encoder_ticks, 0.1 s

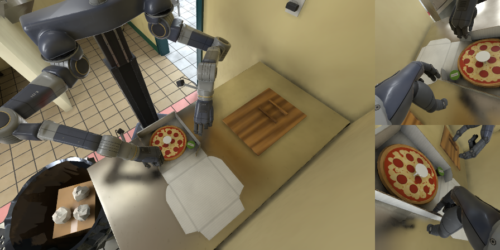R joints 52 91 -112 96 103 -30 -46, 507 -149 935, 25 -7 -97, 26 96 0, 23, tips 15 10 124, 17 53 125, 6 44 74, -10 40 66, -21 39 59. L joints 43 66 -74 99 65 -72 4, 509 95 1009, 0 1 -100, -70 71 0, 54, tips 15 -12 124, 23 -81 125, 6 -81 125, -10 -40 66, -22 -39 60. Torso joints 620. Base. Camera 805 -145 1666, -44 26 -86, 59 80 -6
2638,3080,774,3140,3219,1708,1530,23,15,10,124,17,53,125,6,44,74,-10,40,66,-21,39,59,2537,2805,1210,3178,2790,1230,2090,54,15,-12,124,23,-81,125,6,-81,125,-10,-40,66,-22,-39,60,620,0,0,2048

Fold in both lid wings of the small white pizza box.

2638,3081,773,3140,3218,1708,1531,3,16,27,122,19,42,119,6,44,71,-10,40,63,-20,39,56,2537,2805,1210,3178,2790,1230,2090,54,15,-12,124,23,-81,125,6,-82,125,-10,-40,66,-22,-39,60,620,0,0,2048
